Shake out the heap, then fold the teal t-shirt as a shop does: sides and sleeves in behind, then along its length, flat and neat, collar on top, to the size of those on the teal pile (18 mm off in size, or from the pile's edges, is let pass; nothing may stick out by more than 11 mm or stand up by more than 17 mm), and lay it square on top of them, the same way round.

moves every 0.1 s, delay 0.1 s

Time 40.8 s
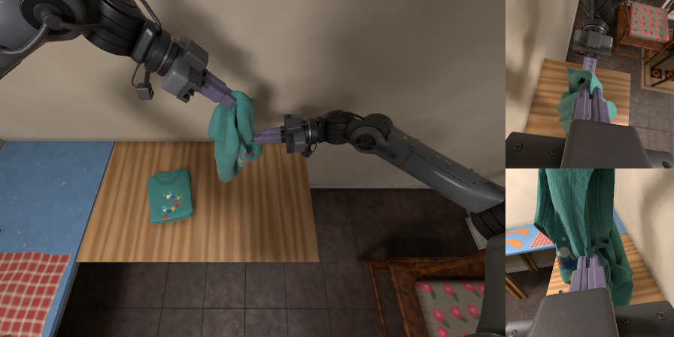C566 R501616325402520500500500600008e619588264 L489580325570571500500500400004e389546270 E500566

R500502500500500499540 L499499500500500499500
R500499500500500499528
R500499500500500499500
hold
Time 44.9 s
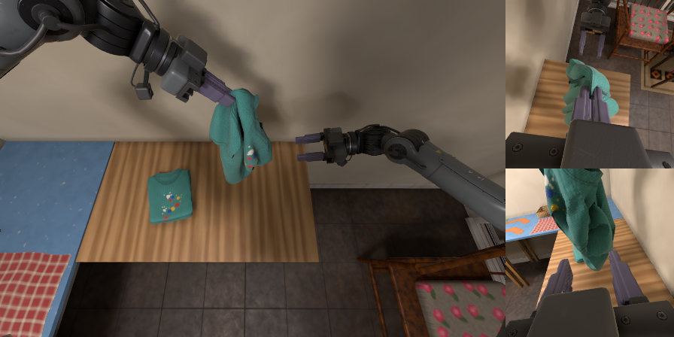C566 R533631325402522500500500600050e629587253 L489579325571571500500500400004e389547270 E500566

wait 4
R501509503500500496500e498493505
R503518505500500491500e496490510
R503519506500500489500e495491510
R503521505500500489500e494494510
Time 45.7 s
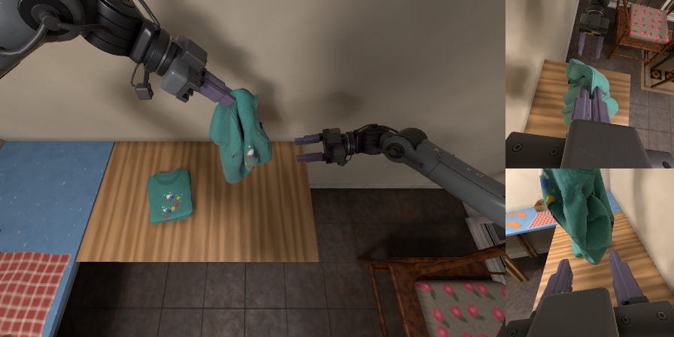C566 R534636326405530500500500600050e627584256 L489580325571571500500500400004e389547270 E500566

R503521506500500489500e493495510
R503520506500500489500
R504520506500500488500
R503519505501500489500
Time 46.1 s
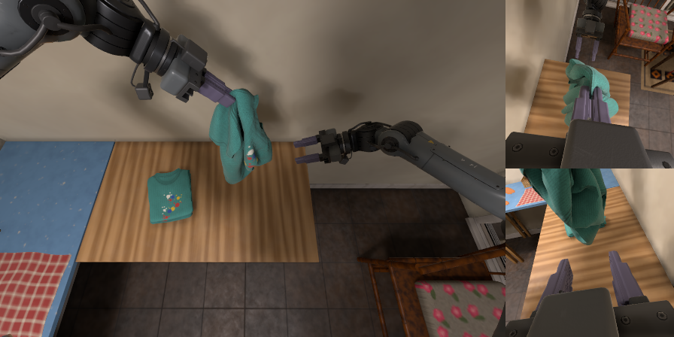C566 R535645329411546500500500600050e624582261 L489580325571571500500500400004e389547270 E500566

R502511503501500494500
R501504500500500498500
hold
hold
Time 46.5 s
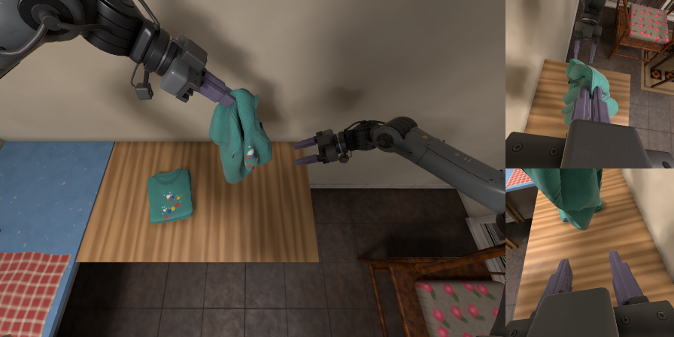C566 R536649330415553500500500600050e623582262 L489579325571571500500500400004e389547270 E500566

hold
L500447501
L500413500e520452496
R499499502 L500491500e502493499
L500586500e482546504
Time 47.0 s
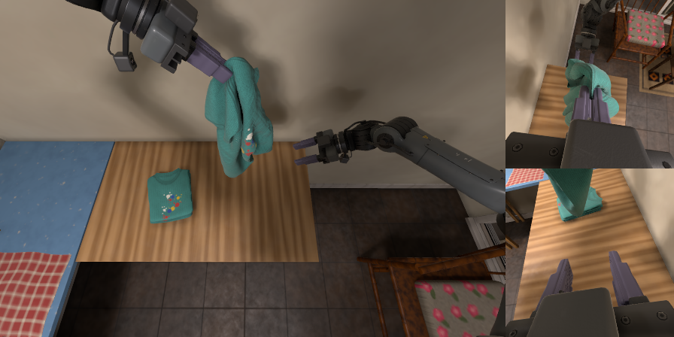C566 R536649330415553500500500600050e623582262 L489559325571571501500501400004e392538270 E500566

R501501498 L501531498e492518501
L500423500e516458495
L498461502
L500574499
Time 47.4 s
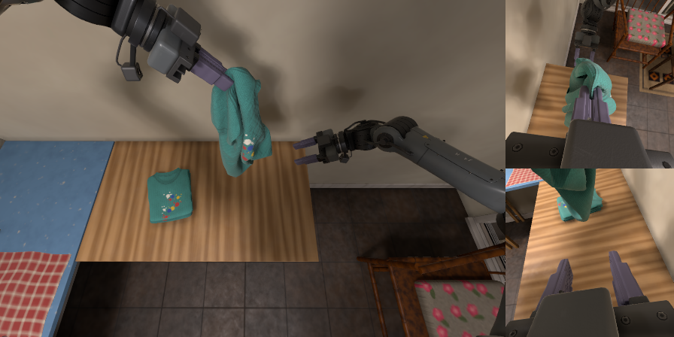C566 R536649330415553500500500600050e623582262 L489558325571570501500502400004e392537269 E500566

L501551498
L500436499e514465496
L498445502
L500559499
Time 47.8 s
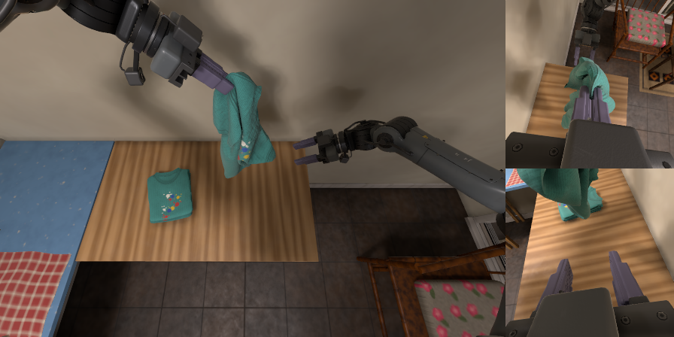C566 R536649330415553500500500600050e623582262 L489558325571570501500502400004e393537269 E500566

L501595497
L500534497
L498489501e500491498
hold
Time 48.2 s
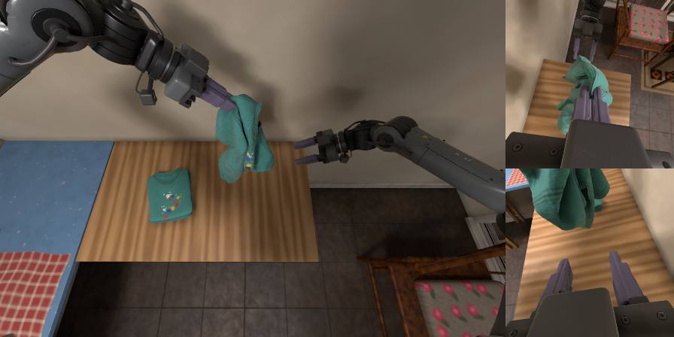C566 R536649330415553500500500600050e623582262 L489580325571570501500501400004e388547270 E500566

L500500499
hold
hold
hold
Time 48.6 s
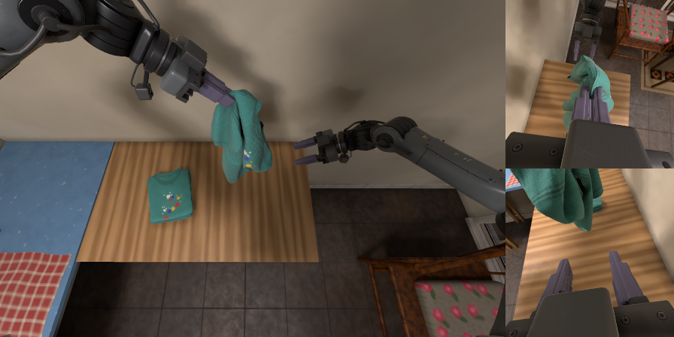C566 R536650330415553500500500600050e623582262 L489580325571571500500500400004e388547270 E500566

hold
hold
hold
hold
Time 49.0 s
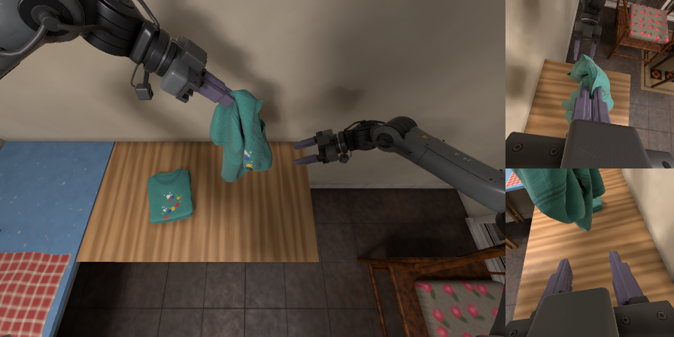C566 R536650330415553500500500600050e623582262 L489580325571571500500500400004e388547270 E500566

hold
hold
hold
hold
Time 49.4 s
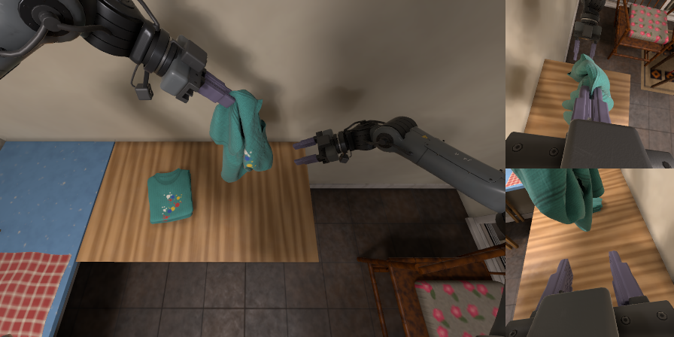C566 R536650330415553500500500600050e623582262 L489580325571571500500500400004e388547270 E500566

hold
hold
hold
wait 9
R492494499500500505520
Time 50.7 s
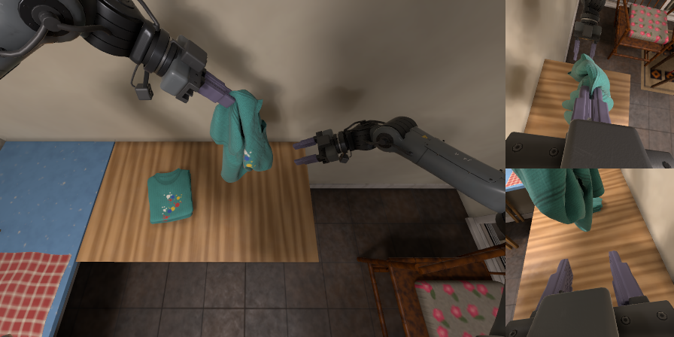C566 R536650330415553500500500600050e623582262 L489580325571571500500500400004e388547270 E500566

R484488498500500511500
R481486498500500513500 L500500500
R482486498500500513500
R482486498500500513500
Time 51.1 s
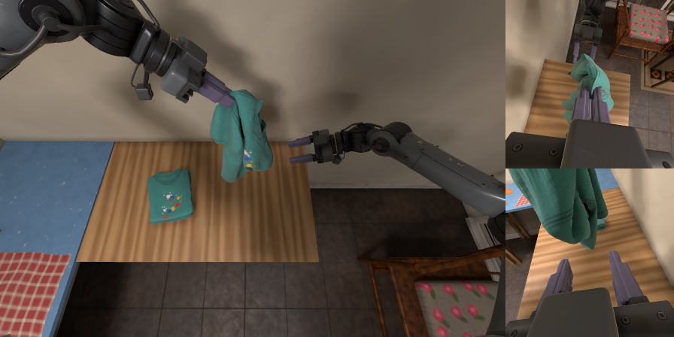C566 R529644329407537500500500600058e623587261 L489580325571571500500500400004e388547270 E500566

R484487498500500512500
R490492499500500507500
hold
hold
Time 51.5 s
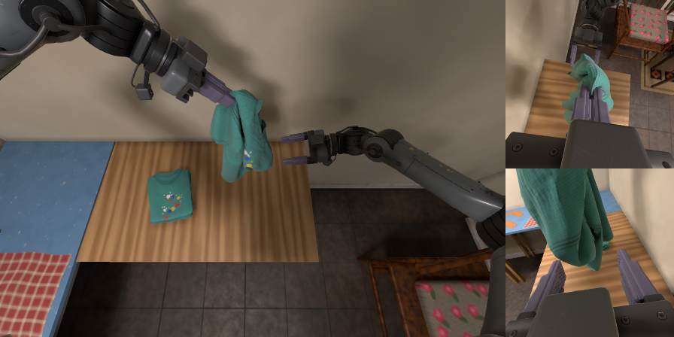C566 R524640329403526500500500600070e622591260 L489580325571571500500500400004e388547270 E500566

R500500500
R500500500499499500485
R498498501499494501500
R497496501500489501500
R497496502500487501500
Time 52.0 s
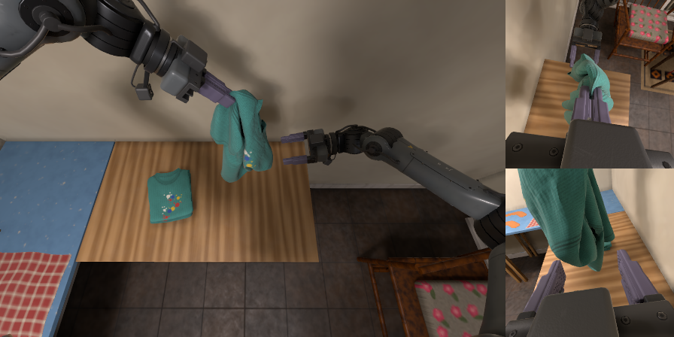C566 R524640329403525493493501600070e618589264 L489580325571571500500500400004e388547270 E500566

R498496502500487501500
R498495501500487501500
R498495501499487501500
R498496502499487501500
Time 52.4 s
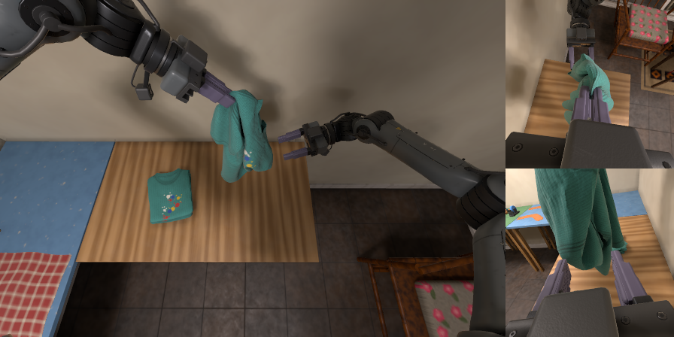C566 R523638329406523474473501596055e608584274 L489580325571571500500500400004e388547270 E500566

R498496502500487501500
R498496501500487501500
R498496501500487501500
R498495502500487501500
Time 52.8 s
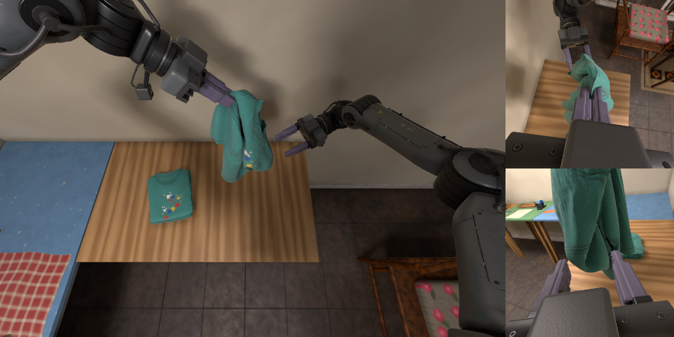C566 R522636330413522456455501589055e593580283 L489580325571571500500500400004e388547270 E500566

R498495502499488501500
R499498501499492500500
R500500500500497500500
hold
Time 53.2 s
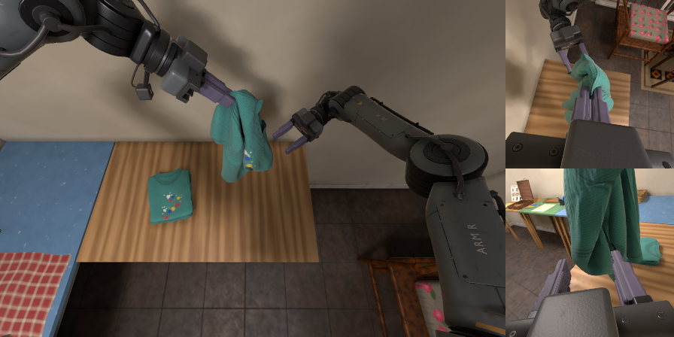C566 R522634331420521443442501582055e583579286 L489580325571571500500500400004e388547270 E500566

hold
hold
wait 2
R492501495
R485502490
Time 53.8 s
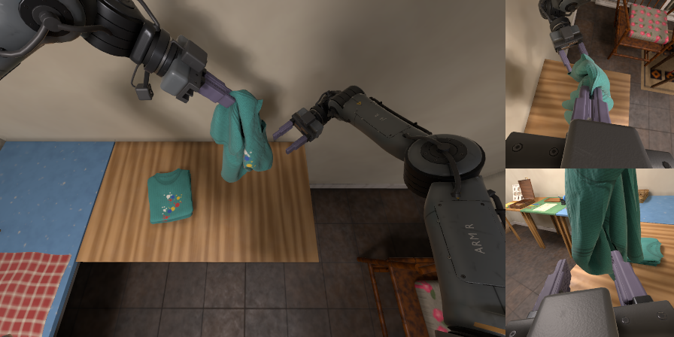C566 R521634331420521443442500582055e584579286 L489580325571571500500500400004e388547270 E500566

R482503489
R483503490
R483503490
R485503490
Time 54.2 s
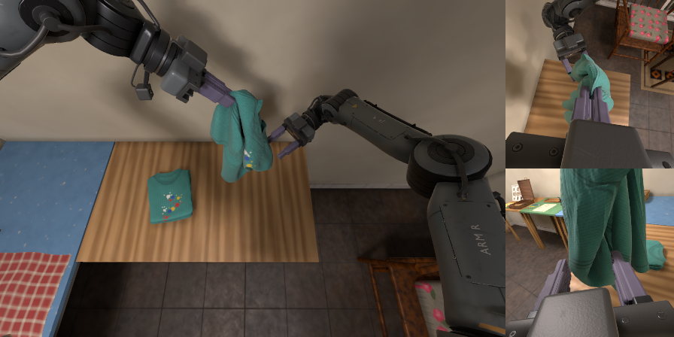C566 R513636326420521443442500582055e585579286 L489580325571571500500500400004e388547270 E500566

R491502494
R497501498
hold
hold
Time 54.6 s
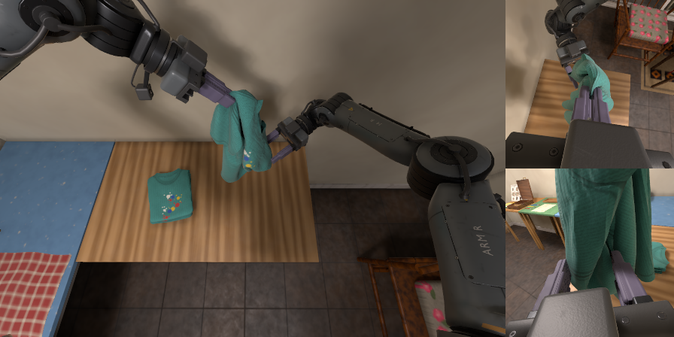C566 R510636323420521443442500582055e586580286 L489580325571571500500500400004e388547270 E500566

hold
hold
R500500500501500500490
R500500500501500500490
R500500500500501500490
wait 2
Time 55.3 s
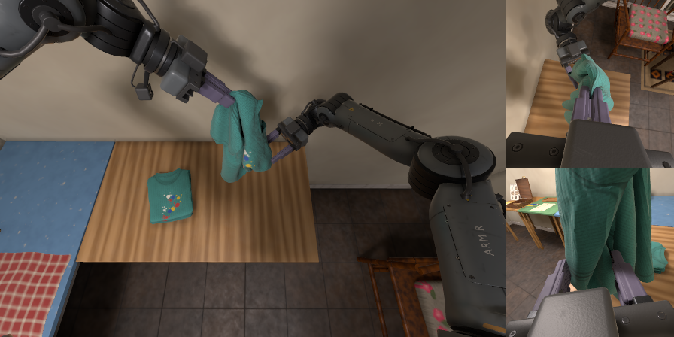C566 R510636323420521444443500582053e587580285 L489580325571571500500500400004e388547270 E500566

R500500501500500500490
R501500501500500500490
R500500500500500500490
R500500500500500500490
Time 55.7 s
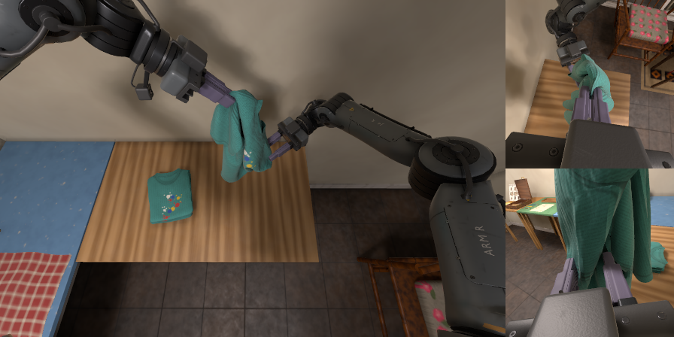C566 R510636324420521444443500582028e587580285 L489580325571571500500500400004e388547270 E500566

R500500500500500500490
R500500500500500500490
R500499500500500500492
R500499500500500500492
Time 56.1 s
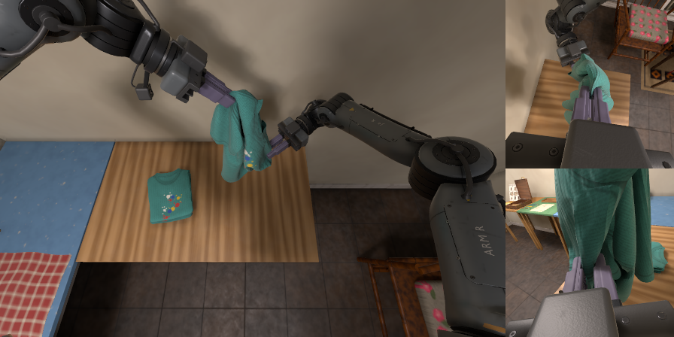C566 R510636324420521444443500582008e587580285 L489580325571571500500500400004e388547270 E500566

R500500500
R500500500500500500495
hold
R500500500
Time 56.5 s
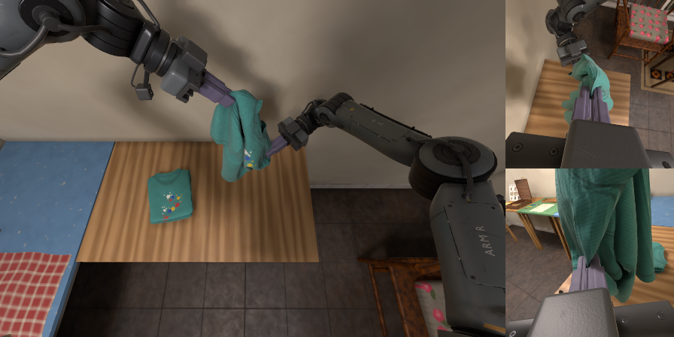C566 R510636324420521444443500582003e587580285 L489580325571571500500500400004e388547270 E500566

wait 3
R505494500501504496500 L497501500500500501500
R511488500503508492500 L494503499500500502500
R515484500505510490500 L494503499500500503500
R513484499505510490500 L493504499500500504500
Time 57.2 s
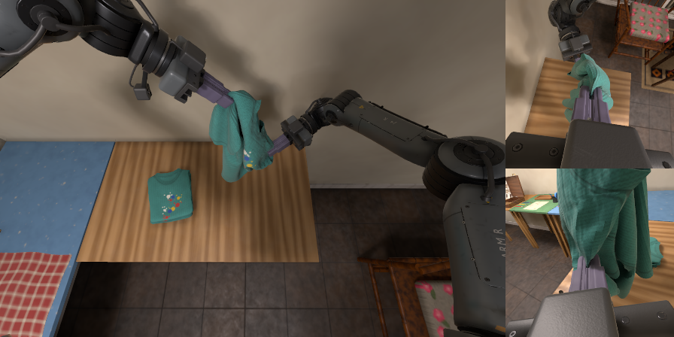C566 R513633324417529452450502587003e598574281 L487581325569572500500500400004e388546270 E500566

R513485500504510491500 L494503499500501503500
R513485500504510491500 L494503499500501503500
R514485500504510490500 L493503499500500504500
R514485500504510490500 L493503499500500503500
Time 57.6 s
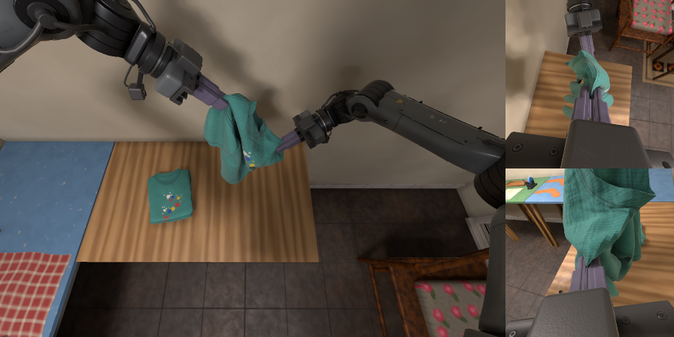C566 R519626323416544468465502594003e612568274 L484582324565576500500500400004e388545269 E500566

R514485500504510491500 L493504498500500503500
R513484500503509491500 L493504498499500504500
R509481499502507489500 L493505498500500504500
R506478498502506487500 L491507498500500505500
